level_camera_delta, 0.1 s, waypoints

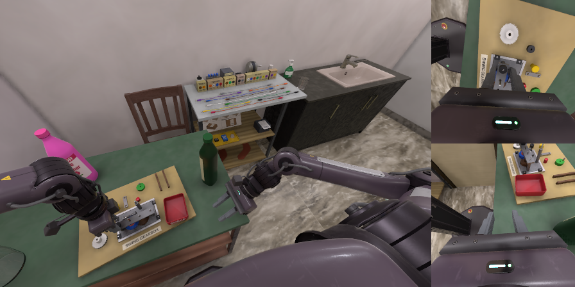R 14 578 216, -70 64 -30, -39 0 92, 40. L -334 584 178, 0 100 0, -58 0 82, 32. Base. Camera 669, 0 73 68, 100 0 0

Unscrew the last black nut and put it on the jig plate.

R500500500 L500500500500500500500 B500500500
